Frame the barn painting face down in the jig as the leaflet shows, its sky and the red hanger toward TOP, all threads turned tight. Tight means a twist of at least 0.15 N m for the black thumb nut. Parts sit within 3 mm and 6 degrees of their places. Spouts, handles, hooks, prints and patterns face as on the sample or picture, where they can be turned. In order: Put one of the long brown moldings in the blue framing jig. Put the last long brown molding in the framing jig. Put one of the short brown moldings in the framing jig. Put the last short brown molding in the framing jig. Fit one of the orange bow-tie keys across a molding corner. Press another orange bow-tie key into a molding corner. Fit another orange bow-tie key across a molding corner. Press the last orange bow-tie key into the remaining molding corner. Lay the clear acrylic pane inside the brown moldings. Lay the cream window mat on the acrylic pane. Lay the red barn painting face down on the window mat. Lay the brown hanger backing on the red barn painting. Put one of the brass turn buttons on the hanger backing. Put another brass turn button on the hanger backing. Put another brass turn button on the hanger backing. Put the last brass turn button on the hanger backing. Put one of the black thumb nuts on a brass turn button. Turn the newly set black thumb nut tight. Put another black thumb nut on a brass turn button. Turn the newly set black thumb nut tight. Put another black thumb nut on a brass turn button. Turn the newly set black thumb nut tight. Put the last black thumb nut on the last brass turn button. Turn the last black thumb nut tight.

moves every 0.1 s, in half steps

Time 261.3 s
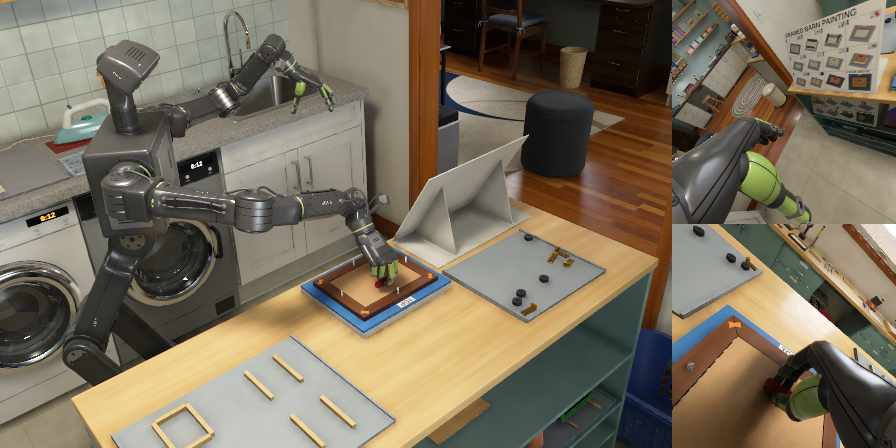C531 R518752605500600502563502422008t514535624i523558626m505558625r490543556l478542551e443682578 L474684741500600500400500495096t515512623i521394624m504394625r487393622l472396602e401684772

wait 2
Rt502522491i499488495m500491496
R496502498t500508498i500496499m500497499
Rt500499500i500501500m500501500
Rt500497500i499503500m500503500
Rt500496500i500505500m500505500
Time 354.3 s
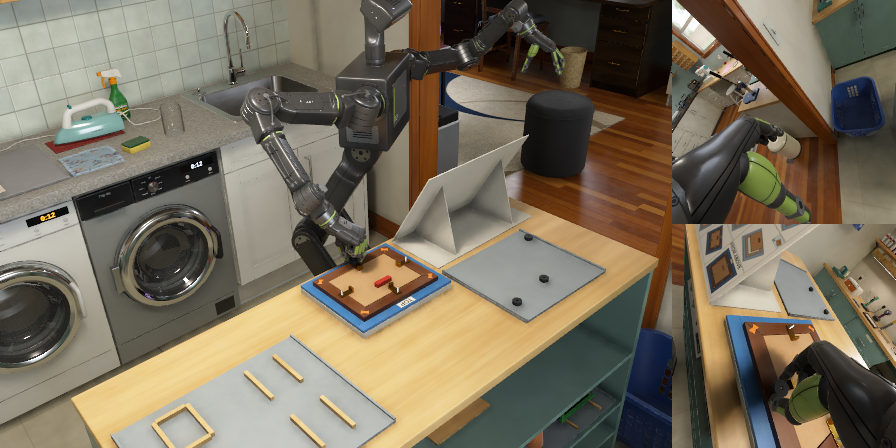C531 R500750628501600500600499495010t517530624i515566626m507545563r490543556l478542551e442657677 L669684799500600500407500536096t515512623i521394624m504394625r487393622l472396602e615684856

R500500500500396500500
R500500500500392502500e534534429
R502498500500394502500
R504496500500394500500
R502496500500394500500m500499505r500499504l500499501
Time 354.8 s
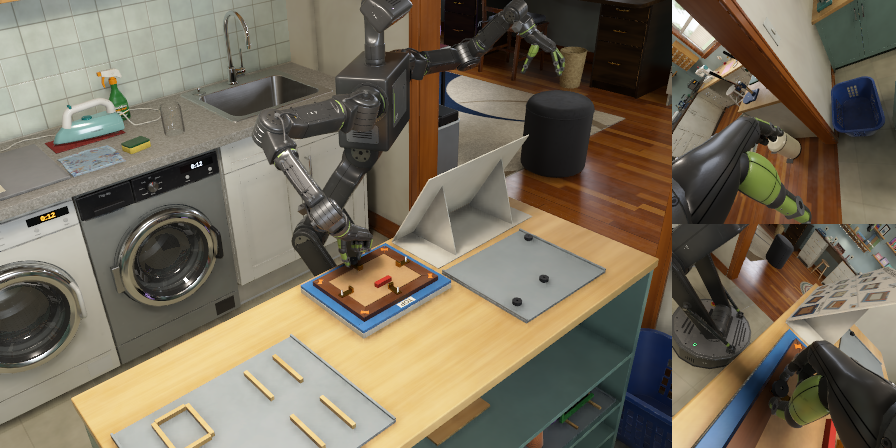C531 R500751628501600500567500574014t516527624i515567625m507545563r490543556l478542551e450666660 L669684798500600500407500536096t515512623i521394624m504394625r487393622l472396602e615684857

R500498502500396502500t499499500m500500506l501497503
R500498502500396502500m499500506r500499503l500499503
R500498502500404500500m499500502r500497504l501498503
R500498502500438500500m500500502r500498504l501499505
Rm500500502
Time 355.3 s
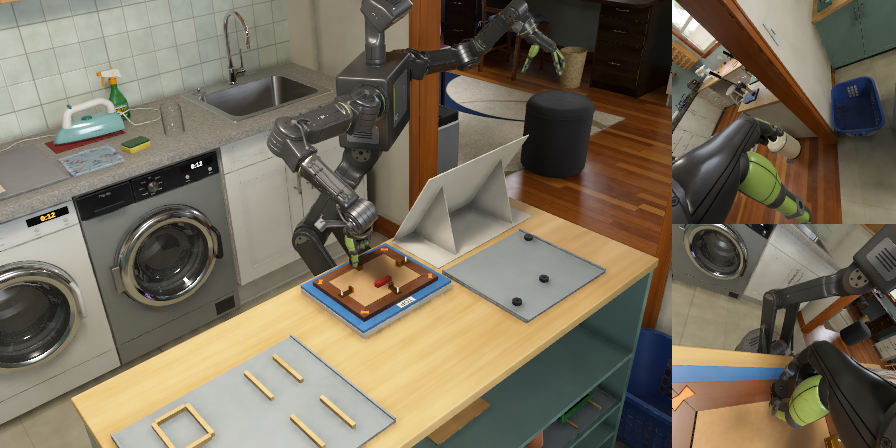C531 R500751628501600500489500599015t515526624i515568625m506544569r490539563l479539556e460668649 L669684798500600500407500536096t515512623i521394624m504394625r487393622l472396602e615684857

Rr500500502l500501503
Rm500500502r500500502l500500501
Rt500504500i500495500m500500503r500501502l500500501
R500498502500504500500m500500503
R500498502500508500500t500504500i500494500
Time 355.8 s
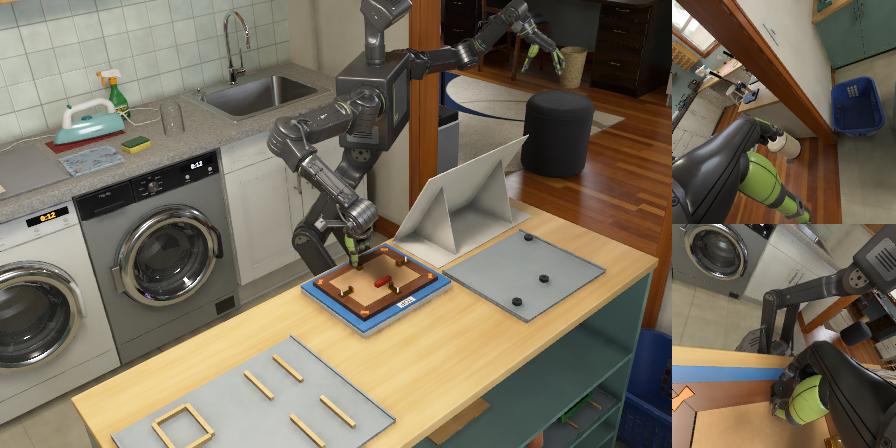C531 R500751628501600500490500599011t515528624i515566626m506544574r490540566l478539560e460668649 L669684799500600500407500536096t515512623i521394624m504394625r487393622l472396602e615684857

R500498502500518500500t500502500i500496499
R500498502500534500500t501508498i502490497m500500498r500500498l501500498
R498498500500562500500t502515496i503484495m500500497r500500497
R498498500500586500500t502512497i502488497m500500497r500500497l501500497
R498498500500598500500i501488496m500500497r500500497
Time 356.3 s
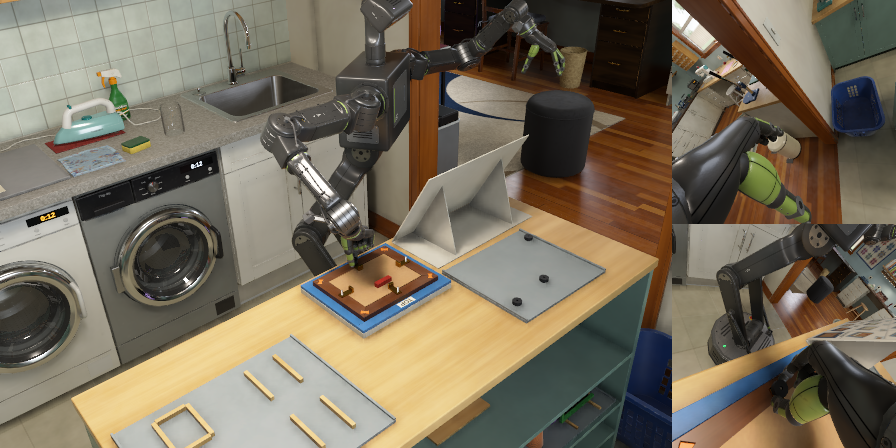C531 R500751628500600500541500591009t514530624i516564626m507544571r490540563l479539557e456667653 L669684799500600500407500536096t515512623i521394624m504394625r487393622l472396602e615684857

R498498502500600500500t503513496i502486495m500500497r500500497l501500497
R498498502498600500500t503514496i502485495m500500497r500500497
R498498502498600498500t503515495i502484495m500500497r500500497l500500498
R498498502500600498500m500500497r500501497l500500498
R498498502500600500500m500500497l500501498
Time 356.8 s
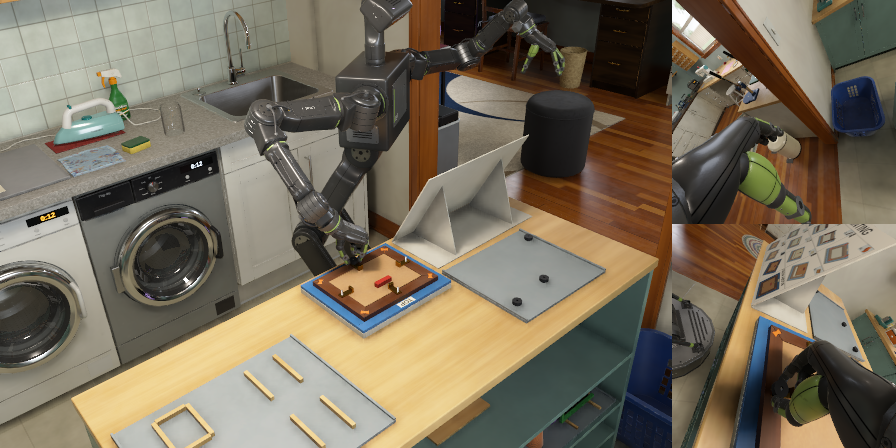C531 R500751628500600500597500522008t514530624i515563625m507544566r490540559l479539553e444663669 L669684799500600500407500536096t515512623i521394624m504394625r487393622l472396602e615684857

R498498502500602500500e480454559
R498498500498594500500t504515496m500500497r500501498l500501499
R498498500498560500500
hold
Rm500501499r499501499l500501499
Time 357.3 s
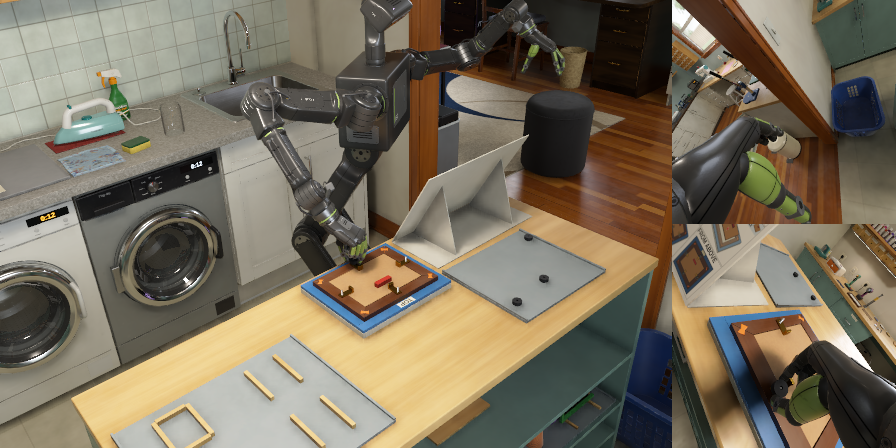C531 R500751628500600500595500468008t515530624i515564625m507544563r490541557l479540552e442654678 L669684799500600500407500536096t515512623i521394624m504394625r487393622l472396602e615684856

R498498502500500500500
Rt502511497i502488496
R498498502500492500500t501504499i501496499r501500500
R498498502500478500500t500499500i500501500m500499501l500499501
R500498502500446500500t500496500i500502500e500532482
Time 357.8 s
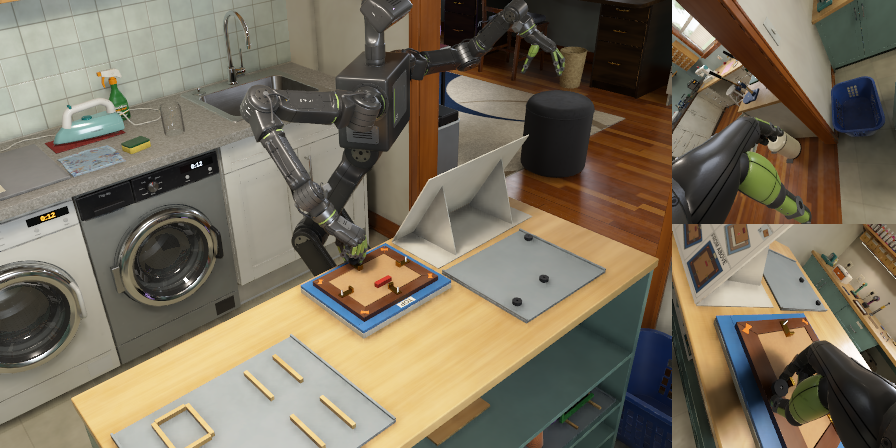C531 R499751628500600500598500480011t516530624i515567626m507544563r491542556l478541552e441655678 L669684799500600500407500536096t515512623i521394624m504394625r487393622l472396602e615684856

R502498502500414500500
R502498500500398500500
R500498500500394500500i500501500r500499501e532532433
R502498500500394500500i500501500m500499504r499499502l501500502
R502500502500396502500
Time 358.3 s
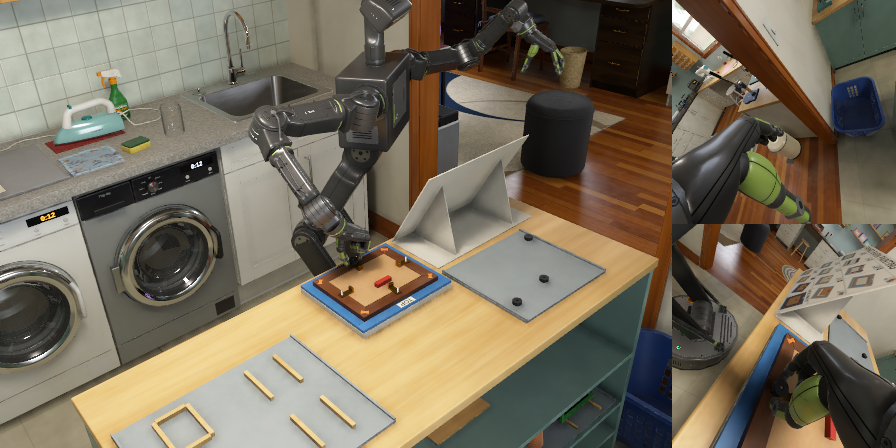C531 R500751628501600499574500567014t515527624i515568626m507543565r490541558l478540553e447665664 L669684799500600500407500536096t515512623i521394624m504394625r487393622l472396602e615684856

R502498502500396502500r500499502
R500498502500396502500m500500502r500498503l500500503
R500498502500396502500m500500502r500498503l500500503
R500498502500402502500m500500502r500500505l500500503
R500498502502438502500m500500502
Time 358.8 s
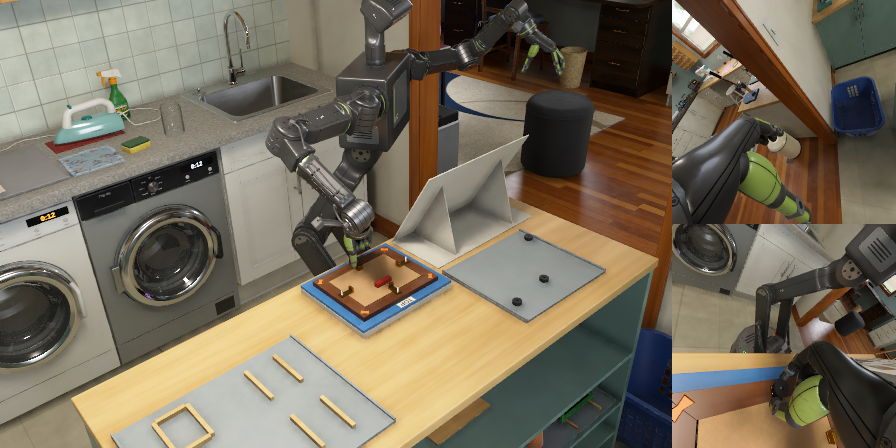C531 R500751628500600500491500600014t515527624i515568626m507543569r490539563l478540557e459668650 L669684799500600500407500536096t515512623i521394624m504394625r487393622l472396602e615684856

R500498504500478500500m500500502r500501503l500500502
Rm499500502
R498498502500500500500m499500502r500500502
Rm500500502l501499501
Rm500500502
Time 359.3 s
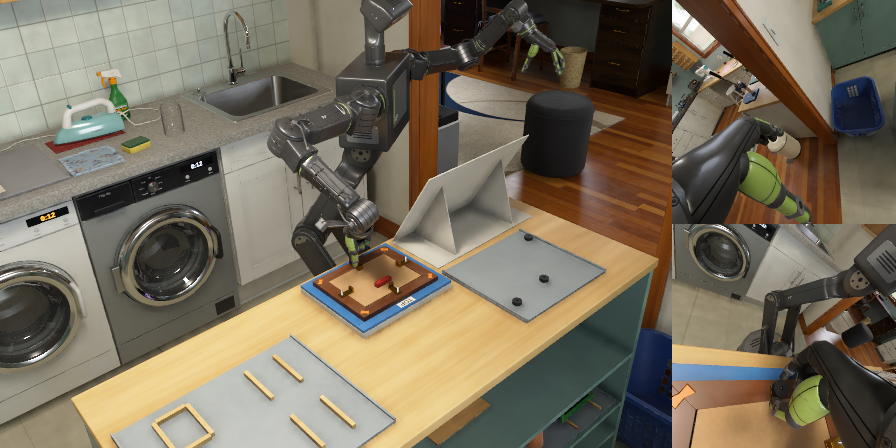C531 R500751628500600500487500599014t515527624i515568626m506543572r490540566l479540559e461668649 L669684799500600500407500536096t515512623i521394624m504394625r487393622l472396602e615684856

R500498502500502500500t500503501i500494500m500501503
R500498502500504500500
R498498502500508500500t500504500i500494499
R498498502500518500500i500499500
R500498502500534500500t500507498i501492498m500500499r500501499
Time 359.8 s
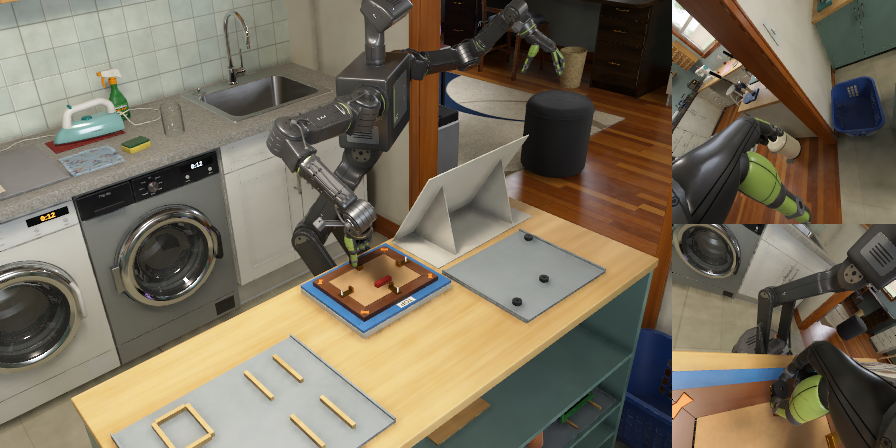C531 R500751628500600500498500600010t515529625i515565626m506543574r490540566l479539559e460668649 L669684799500600500407500536096t515512623i521394624m504394625r487393622l472396602e615684856

R500498500498562500500t502513496i502485496m500500497r500500497l500500498
R498498502498586500500t502518494i503480493
R498496502500598498500t502517495m500500497r500500497l501500497
R498496502500600498500m500500497r500500497
R498498502500600500500i503482494m500500497r500500497l501500498
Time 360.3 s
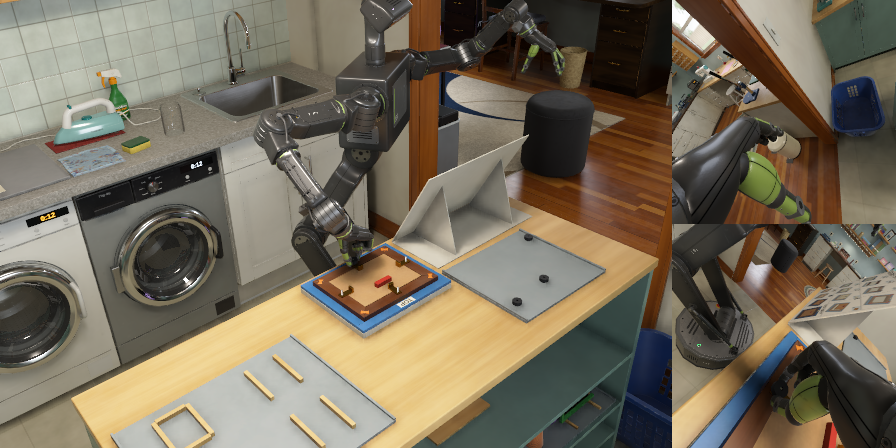C531 R500751628500600500571500570008t515530624i515563626m506544570r491540562l479539556e451666659 L669684799500600500407500536096t515512623i521394624m504394625r487393622l472396602e615684856

R498498502500600500500m500500497r500500497l500500498
R498498502498600500500
R498498502498600500500m500500497r500500497l500500498
R496498502500600498500
R496496500500594498500m500500497r499501498l500501498e493448542
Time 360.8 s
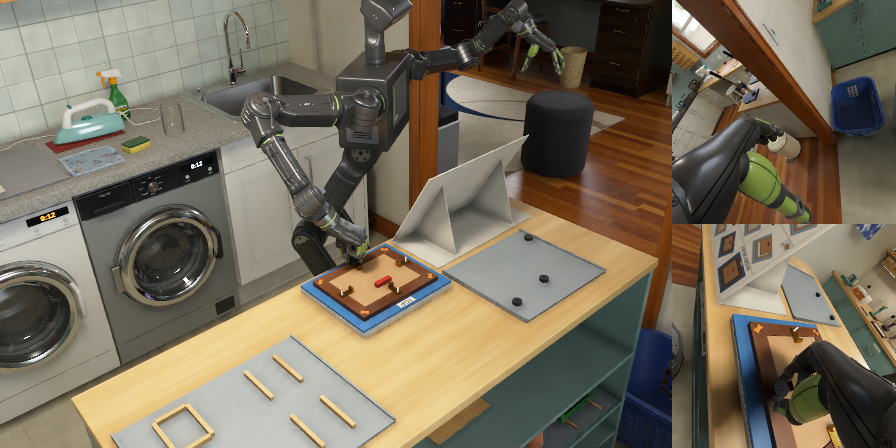C531 R500751628501600501599499486008t515531624i515564626m506544566r491540558l479540553e441659676 L669684799500600500407500536096t515512623i521394624m504394625r487393622l472396602e615684856

R498496500498560500500
R498498502
R498498502498504500500m500501498r500501499l500501499
R498498502500500500500
hold
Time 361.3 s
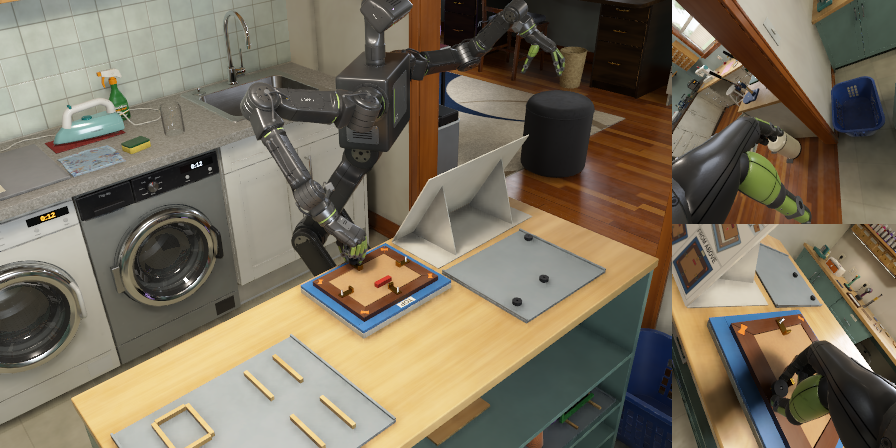C531 R500751628501600500595499468009t515531624i515564626m507545563r490541557l478541551e442654678 L669684799500600500407500536096t515512623i521394624m504394625r487393622l472396602e615684856

R498498500500498500500t502512497i502486496r500501499
R498498502500492500500t501504499i501495499r500501500
R498498502500478500500t500499500i500501500m500500501r500499500
R500498502500446502500t499497500i500503500r500499501
R500498502500414502500t499496500i500503500e507546462
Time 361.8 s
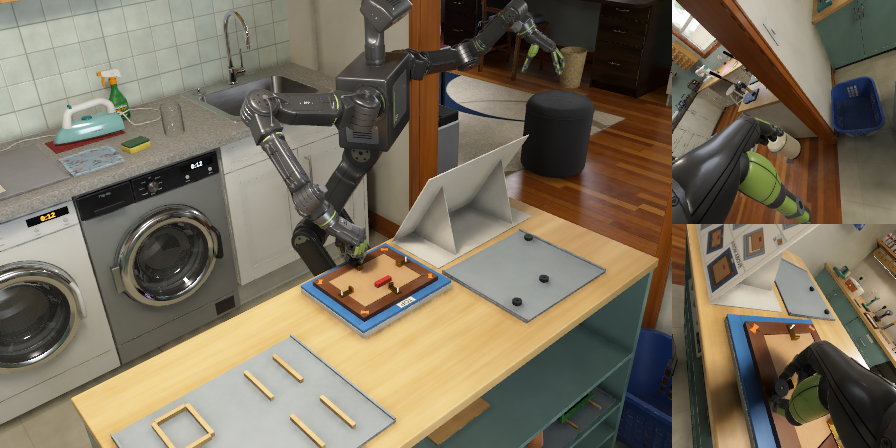C531 R500751628500600500599500487011t516529624i515567626m507545563r490541557l478541551e441658677 L669684799500600500407500536096t515512623i521394624m504394625r487393622l472396602e615684856

R502498500500396500500
R502498500500394500500
R502498500500396500500m500499501r500500501l500499501e542520429
R502498502500396500500i500500499m500499505r500499503l500499504
R502498502500394502500i500499499m500499507r500499506l500499503
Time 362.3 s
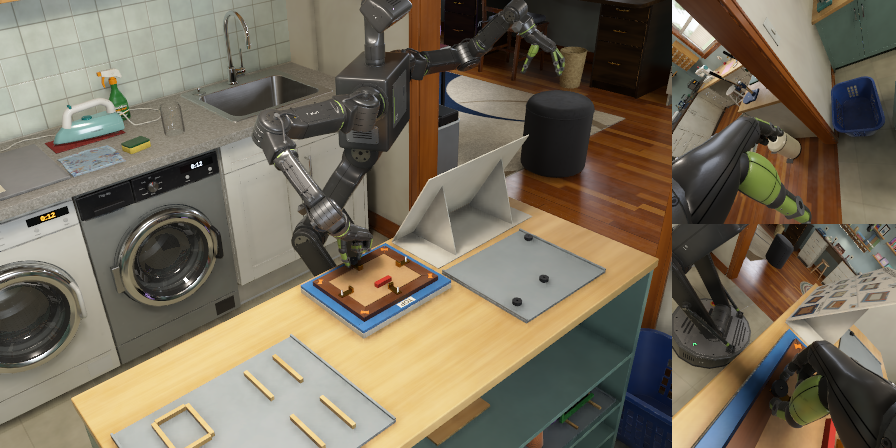C531 R500751628501600499560500580015t515526624i515568626m507544566r490540559l478540554e449666661 L669684799500600500407500536096t515512623i521394624m504394625r487393622l472396602e615684856

R500498504500394502500m500498505r500500504l501499505
R500498504500396502500m500499504r500500502l501499504
R500498502500404502500m500500502r500500502l500499504
R500498502502438502500m500500502l500500502
Rm500500502r500500502
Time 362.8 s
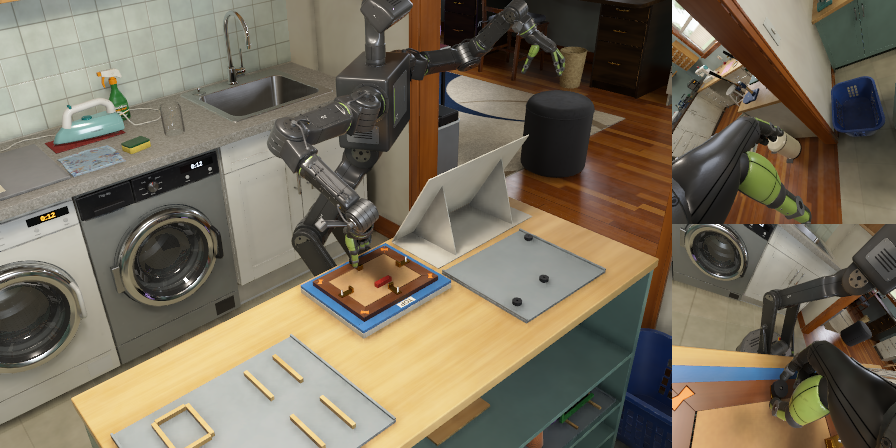C531 R500751628500600500488500599014t515526624i515568625m507542572r490540564l479539559e460668649 L669684799500600500407500536096t515512623i521394624m504394625r487393622l472396602e615684856

R498498502500498500500r500500502
R498498502m500501502
Rt500505500i500496500
R500498502500504500500
R500498500500508500500i500496500
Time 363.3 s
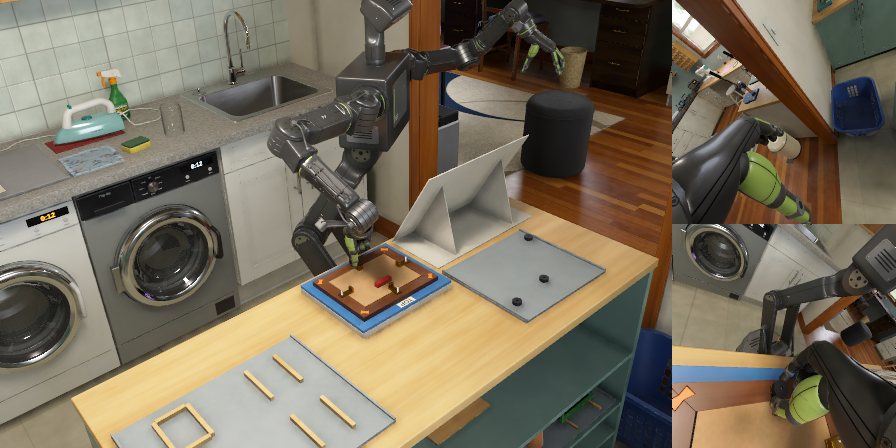C531 R500751628500600500489500599011t515529624i515566625m507543574r490540566l479539559e461668649 L669684799500600500407500536096t515512623i521394624m504394625r487393622l472396602e615684856

R498498500500518500500t500502499
R498498502498534500500t501508498i501491498m499500499r500501499l500500499
R498498502498562500500t502514496i503485495m500500497r500500497l500500497
R498498502500586498500t502516495i503483494l501500497
R498498500500598498500t502517495i502483494m500500497r500500497
